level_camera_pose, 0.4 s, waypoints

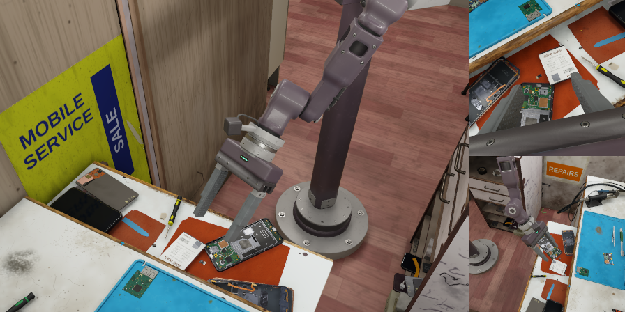R -33 605 469, -49 72 -49, -69 2 72, 71. Camera 663, 0 68 73, 100 0 0
R492651367451572451431502572071

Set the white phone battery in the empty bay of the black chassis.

R479652365463574443419505559071
